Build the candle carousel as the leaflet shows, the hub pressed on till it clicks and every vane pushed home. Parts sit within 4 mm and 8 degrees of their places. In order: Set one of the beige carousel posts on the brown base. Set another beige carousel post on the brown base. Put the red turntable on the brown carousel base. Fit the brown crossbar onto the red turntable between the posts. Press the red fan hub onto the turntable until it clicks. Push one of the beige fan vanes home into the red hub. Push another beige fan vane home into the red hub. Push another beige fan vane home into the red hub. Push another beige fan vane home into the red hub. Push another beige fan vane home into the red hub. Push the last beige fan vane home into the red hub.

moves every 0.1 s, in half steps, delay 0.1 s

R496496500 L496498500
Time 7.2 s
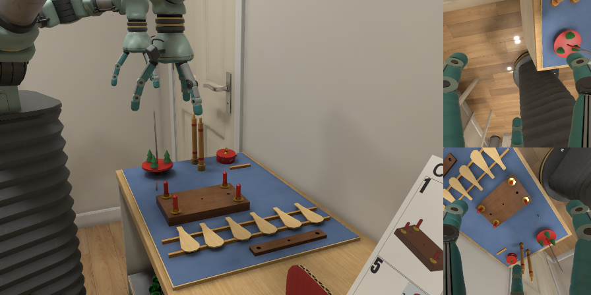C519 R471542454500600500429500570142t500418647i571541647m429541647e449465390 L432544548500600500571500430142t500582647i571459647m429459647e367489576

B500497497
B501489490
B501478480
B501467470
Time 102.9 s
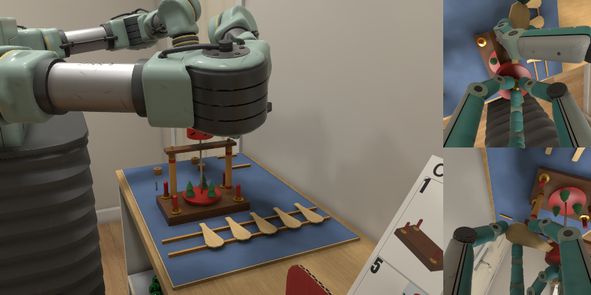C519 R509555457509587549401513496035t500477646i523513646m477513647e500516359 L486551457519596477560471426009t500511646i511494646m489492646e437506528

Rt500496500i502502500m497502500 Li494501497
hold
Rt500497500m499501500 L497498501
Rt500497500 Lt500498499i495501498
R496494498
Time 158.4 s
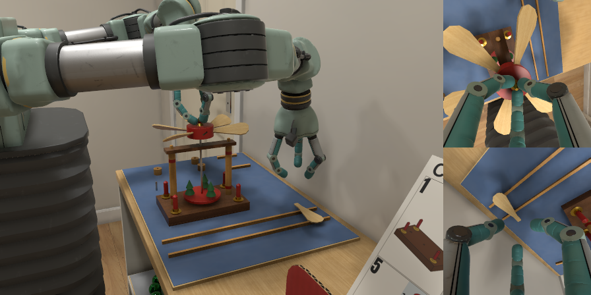C519 R540577443509599513431497572043t500471646i526515646m475515646e500509374 L486551458519596477560471426008t500509645i512495646m488494646e436506529

R548568486484544515500 Li493500497m506503497
R541570488487538514500
R531566490491532511500
R519556493493520506500 Lm506502498
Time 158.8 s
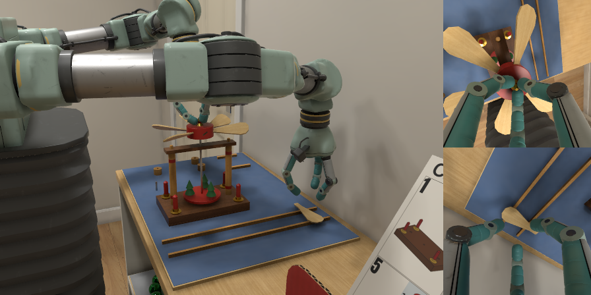C519 R549589441501600503453498588043t500471646i526515646m475515646e499518390 L486551458519596477560471426008t500509645i511494646m488494646e436506529

R509542495497512503500 Li494501498
R501526498 Lm506502497
R496512498 Lm507502497
hold
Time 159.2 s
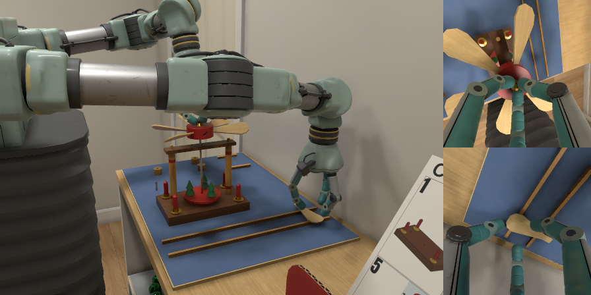C519 R551597440499600500459499591043t500471646i526515646m475515646e498523395 L486551458519596477560471426008t500510645i512494646m488494646e436506529

hold
Lm506502497
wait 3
R494496495
hold
Lm507502497
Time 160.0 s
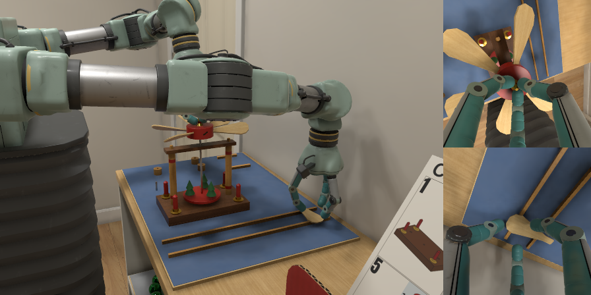C519 R551597440499600500459499591043t500471646i526515646m475515646e498523395 L486551458519596477560471426008t500510645i512494646m488494646e436506529

hold
hold
R495508498 Lt499499500
R495520498
R493530497498500499500
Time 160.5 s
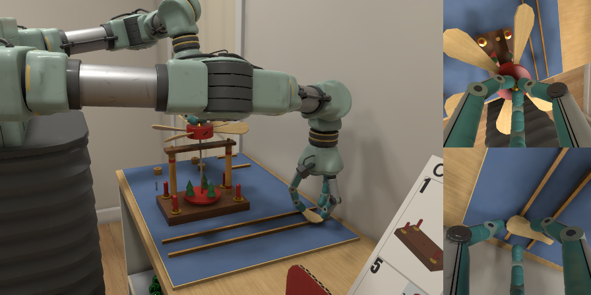C519 R551598440499600500459499591043t500471646i526515646m475515646e498524395 L486551458519596477560471426008t500510645i512494646m488494646e436506529

R492532499
R494524499
hold
hold
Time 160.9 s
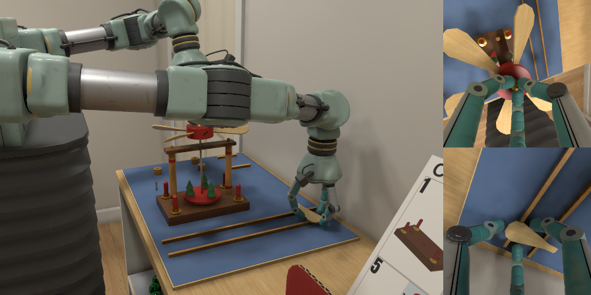C519 R551603440499600500459500591043t500471646i526515646m475515646e497527397 L486551458519596477560471426008t500510645i512494646m488494646e436506529

hold
hold
Rt500503500i497498500m502498500
Ri496498500m503498500
Rt500504500i496498500
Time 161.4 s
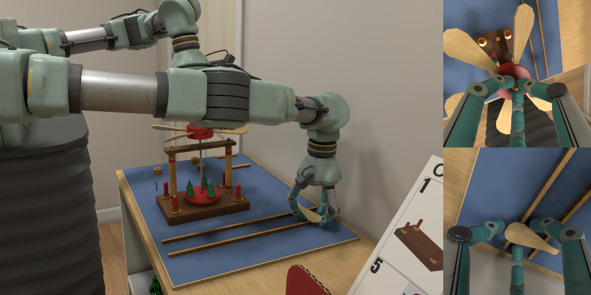C519 R551603440500600500459500591039t500473646i524514646m476514646e497527397 L486551458519596477560471426008t500509645i512494646m488494646e436506529

Rt500504500i496498500m503498500
Ri501500500m499501500
Rt500499500i498499499m501500500
Rt500503499i494496497m506497498
Rt500506498i489494496m510494497
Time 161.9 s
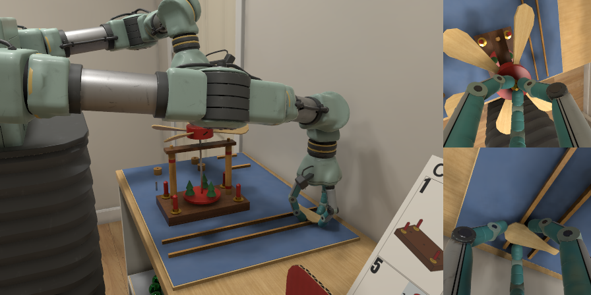C519 R551603440500600500459500591037t500475646i523513646m476514646e497527397 L486551458519596477560471426008t500509645i512494646m488494646e436506529

R495494498t500508497i489494495m511494495
R493484497i489495496m511495496
R491470496501500498500
R482446492502500495500
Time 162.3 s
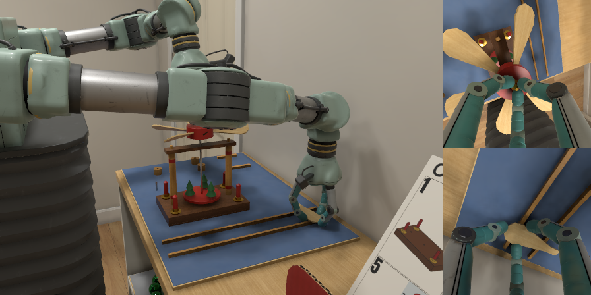C519 R551602440499600500459500591033t500476646i521512646m477512646e497526396 L486551458519596477560471426008t500509645i512494646m488494646e436506529

R470426489502498490500t500506498
R453416483502498486500
R437418478504496482500
R423420472505496480500
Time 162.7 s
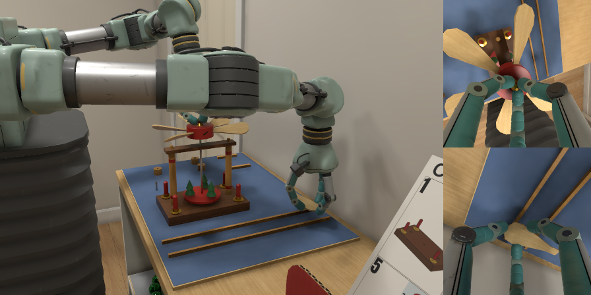C519 R547592438505600501459502591033t500476646i521512646m477512646e500516382 L486551458519596477560471426008t500510645i512494646m488494646e436506529

R411418469506494476500
R399412465506494472500
R392408462506494468500
R387406460506494468500
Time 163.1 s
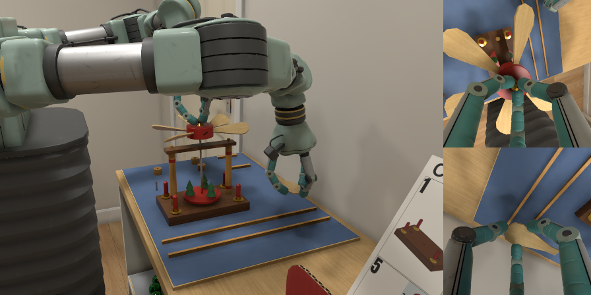C519 R534579434519598504457505590033t500476646i521512646m477512646e499505364 L486551458519596477560471426008t500510645i512494646m488494646e436506529

R385406459506492468500
R384406461506492468500
R386406462506492468500
R390412466506494468500
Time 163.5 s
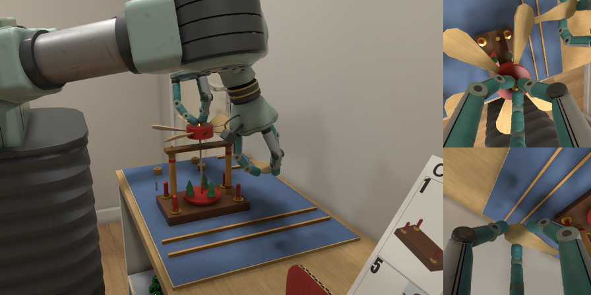C519 R518565428536593508455510589033t500476646i521512646m477512646e496495353 L486551458519596477560471426008t500510645i512494646m488494646e436506529

R398424478506494472500e479440493
R412444495504496477500e487446518
R429468521502496486500
R448490538
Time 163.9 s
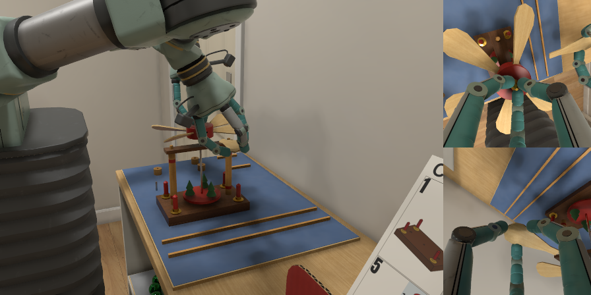C519 R503554425550586512454514588033t500476646i521512646m477512646e493486353 L486551457519596477560471426008t500509646i512494646m488494646e436506529

R464502541
R478506534
R488504521
hold
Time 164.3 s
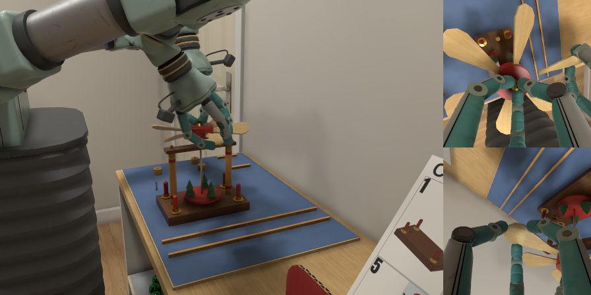C519 R498554430551585513453515587033t500476646i521512646m477512646e494485361 L486551458519596477560471426008t500509645i512494646m488494646e436506529

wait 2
Ri489496496m511496496
hold
R497498501501500498500
R499498502
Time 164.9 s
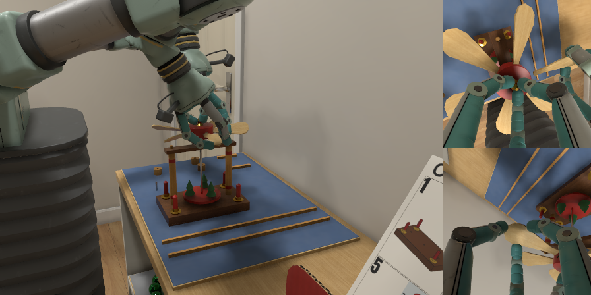C519 R497554431551585513453515587033t500477646i521512646m477513646e494485362 L486551458519596477560471426008t500509645i512494646m488494646e436506529

R499498502
hold
hold
hold
hold
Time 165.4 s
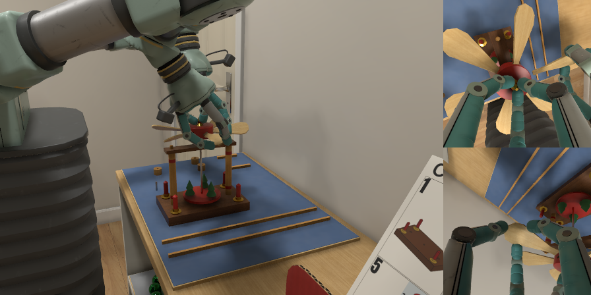C519 R498554431552585513454515587033t500477646i521512646m477513646e494485362 L486551458519596477560471426008t500509645i512494646m488494646e436506529

R496496505500502500500
R494496508
R492496512
R492498514501502498500
R492498514
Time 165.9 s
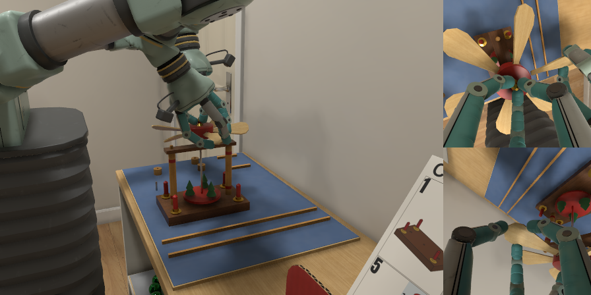C519 R497554433552585513455515588033t500477646i521512646m477513646e495485364 L486551458519596477560471426008t500509645i512494646m488494646e436506529

R490500513
R490500513
R490500513
R490500513
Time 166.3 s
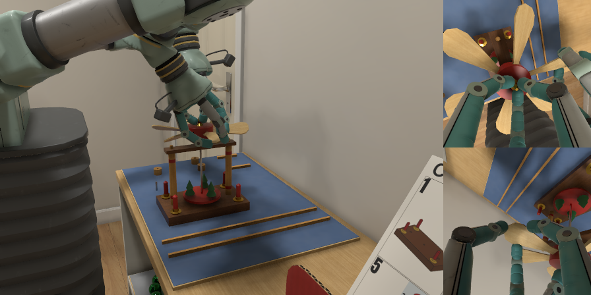C519 R496554435552584513455515588033t500477646i521512646m477513646e495485367 L486551458519596477560471426008t500509645i512494646m488494646e436506529

R490500513 Lt499499500i495502498
R492500514 Lt499499500
R492498512 Lm508502496
R494498508
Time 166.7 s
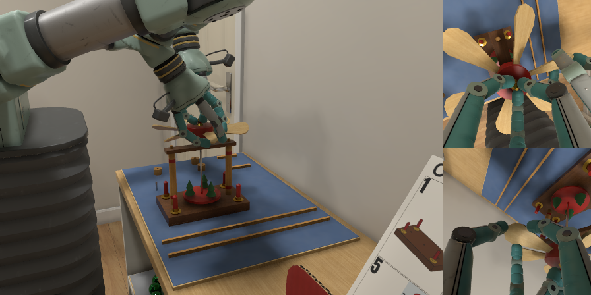C519 R495555437552584513455515588033t500477646i521512646m477513646e495485369 L486551458519596477560471426008t500510646i512494646m488494646e436506529

hold
Li494501497m506502497
hold
R498498499
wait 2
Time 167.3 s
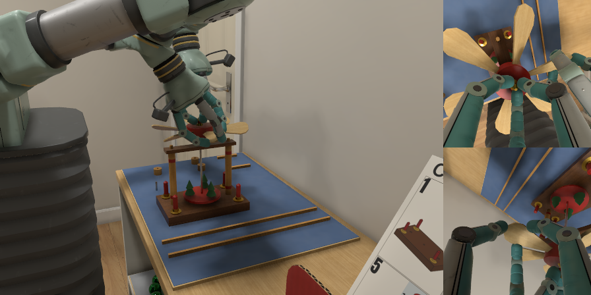C519 R495555437552584512455515588033t500476646i521512646m477513646e495485370 L486551458519596477560471426008t500509646i512494646m488493646e436506529

hold
Rt500506498i488496496m512497496
L497498501
R499496502500498500500
R506498505500488500500
R514498508500476500500
R524498511500464500500
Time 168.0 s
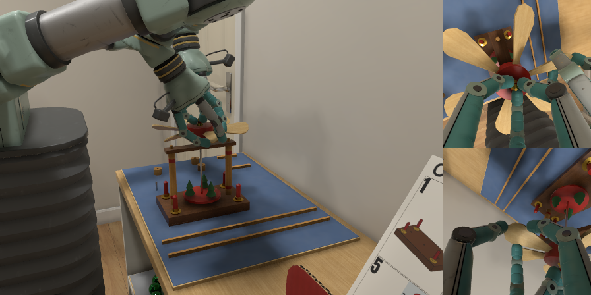C519 R496555438552584514453515587033t500476646i521512646m478513646e495486369 L486551458519596477560471426008t500509646i512494646m488493646e436506529

R530498516500454500500
R533498519500448500500
R532498521501448498500
R528498521501452498500 Lm507501497
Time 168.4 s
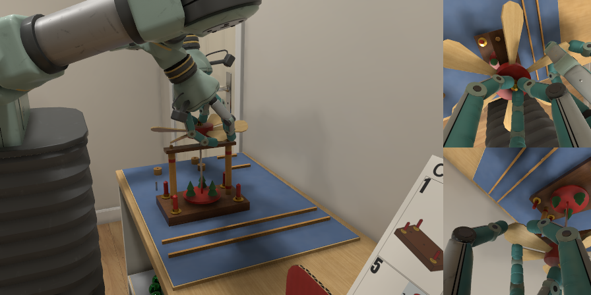C519 R500555440547585526433515573033t500476646i521512646m477513646e496490360 L486551458519596477560471426008t500509646i511493646m488495646e436506529

R520498518501462498500 Lt499499499i495503498m508501497
R511496514501476498500 Lt499498499
Lt499498499m507500497
Lt499498499
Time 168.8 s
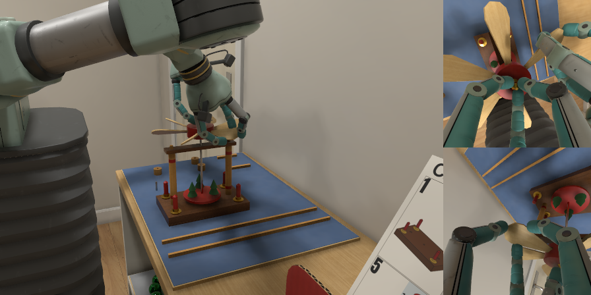C519 R504555443542584534421515559033t500477646i521512646m477513646e496492356 L486551458519596477561471426008t500510646i512493646m489495646e436506529

R497498501500498500500 Lt499498499i495504497
Lt499498499
Lt499498499
hold
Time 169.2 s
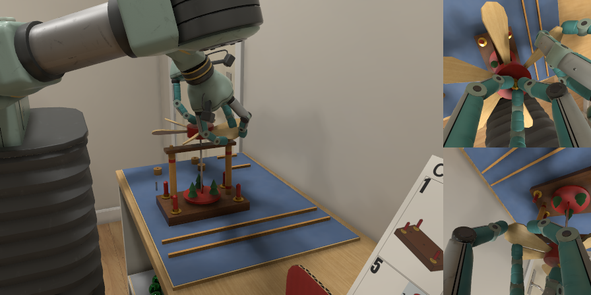C519 R504555444541584535420515558033t500477646i521512646m477513646e496493356 L486551458519596477561471426008t500510646i512493646m489495645e436506529

Rt500504498i492497497m508497497 Lt499497499i495504498
Rt500501500i498499500m502499500 Lt499497499m506499498
Rt500499500i501501500m499501500
Rt500498500i502501500m498501500
Rt500497500i503502500m498502500
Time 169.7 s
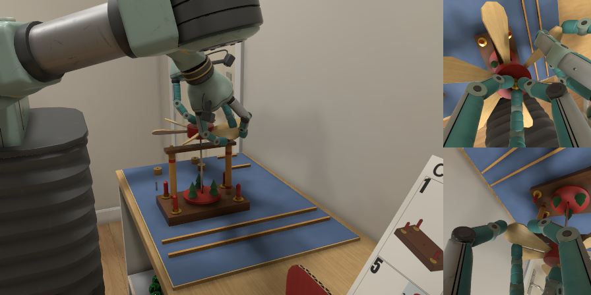C519 R504555444541584535420515558037t500475646i523513647m475514647e496493356 L486551458519596477561471426008t500510646i512493647m490493645e436506529

hold
Rt500498500 Lt499497498i495505497m504501498
Rt500498500i501501500
R496494498t500498500
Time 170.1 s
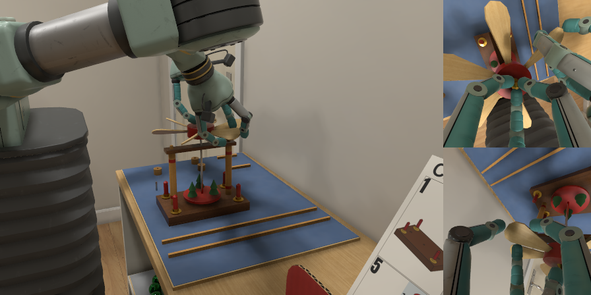C519 R504555444541584535420515558042t500472646i525515647m474515647e496493356 L486551458519596477561471426008t500510646i512494647m490493645e436506529

R495490496
R493480490e494488493
R494466480e489480482 Lt500496498m503501499
R500452467e482474461
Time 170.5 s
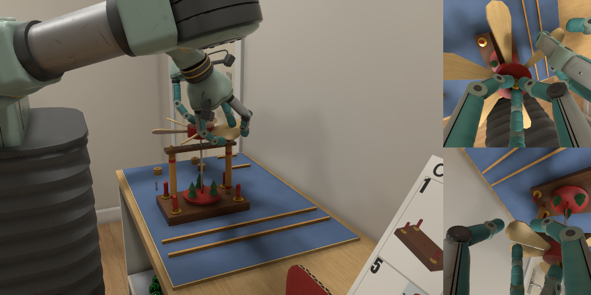C519 R503553443541584535420515558043t500471646i525515647m474515647e495492355 L486551458519596477561471426008t500510646i512494646m490493645e436506529

R516440450e476476441
R531434435e470482421
R549432426e467490413
R556436424e466494415
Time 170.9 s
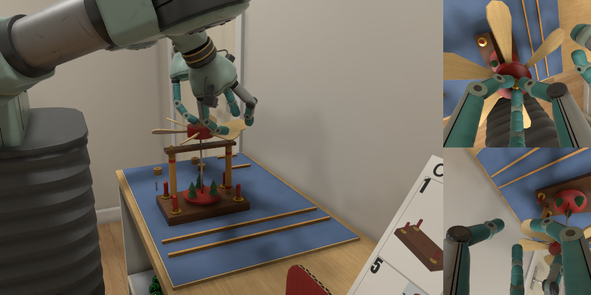C519 R506545435541584535420515558043t500470646i525515647m474515647e492488347 L485551458519596477560471426008t500510646i512494646m489493645e436506529

R549448436 Lm502502499
R537462453
R519478473
hold
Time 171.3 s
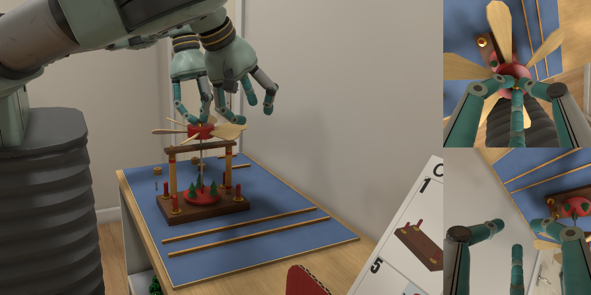C519 R514537425541584535420515558043t500470646i525515647m474515647e486487334 L486551458519596477560471426008t500510646i512494646m489494646e436506529

hold
hold
hold
L496498498500496500500
L496498498500492500500
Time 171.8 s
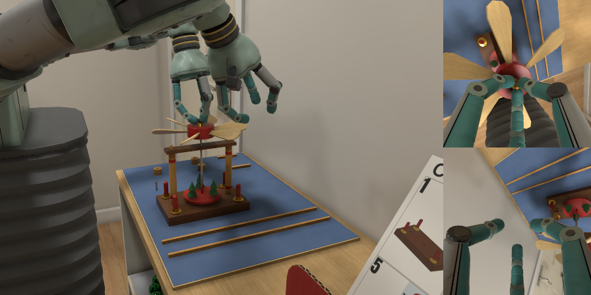C519 R515537424541584535420515558043t500470646i525515647m474515647e486487333 L486551458519596477561471426008t500510646i512494646m489494646e436506529

L496498498500488500500
L496498498500488500500
L496498498500490500500
Li494503497m501502499
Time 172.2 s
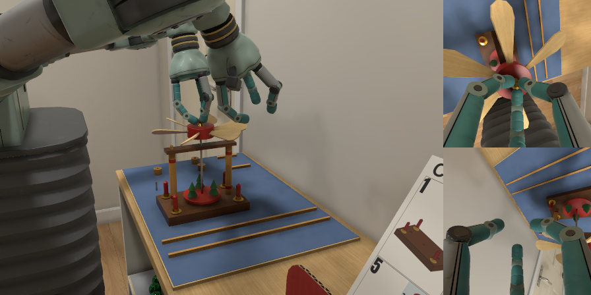C519 R515537424541584535420515558043t500470646i525515647m474515647e486487334 L486551457520596479565471430008t500510646i512495646m489494646e437506528

hold
hold
Li496502498m501501500
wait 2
L497498501500494500500m502502499
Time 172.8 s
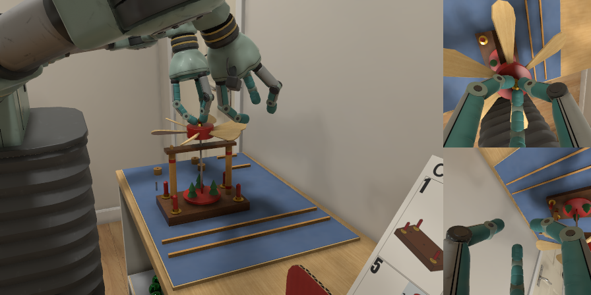C519 R515537424541584535420515558043t500470646i525515647m474515647e486487334 L486551457520596479566471431009t500510646i512494646m488494646e437506528

L497498501500490500500
L497498501500484500500
L497498501500484500500
L497498501500488500500
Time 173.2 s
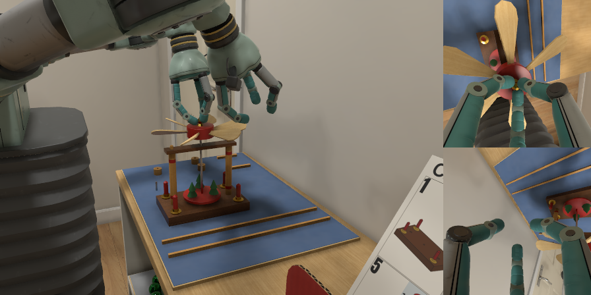C519 R515537424541584535420515558043t500470646i525515647m474515647e486487334 L486551457521596480570471435008t500510645i512494646m487494646e437506528

hold
hold
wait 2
L498498499501496498500
L498498499501492498500
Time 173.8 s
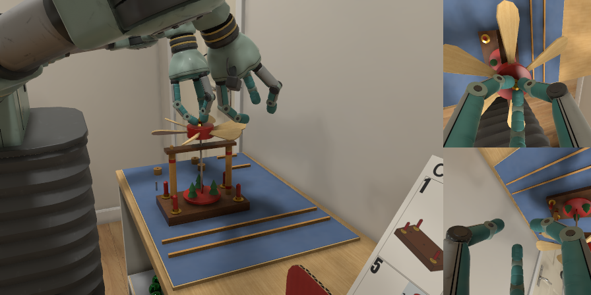C519 R515537424541584535420515558043t500470646i525515647m474515647e486487334 L486551457522596481572471437008t500510645i512494646m487494646e437506528

L498498499500490500500
L497498501500490500500
L497498501500492500500
hold
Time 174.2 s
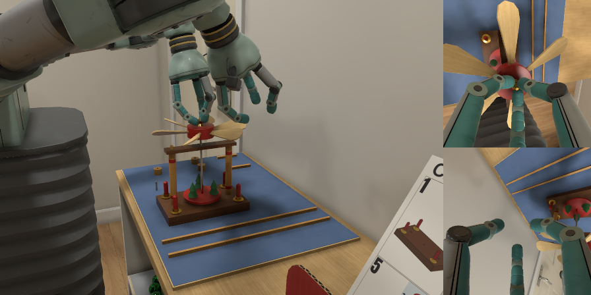C519 R515537424541584535420515558043t500470646i525515647m474515647e486487334 L486551457523596482575471440008t500510645i512494646m487494646e437506527

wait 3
Lt500499499i498501499m502501499
Lt500501500i499500500m501500500
Lt500502500i501499500m499499500
Lt500503500i503499500m497498500
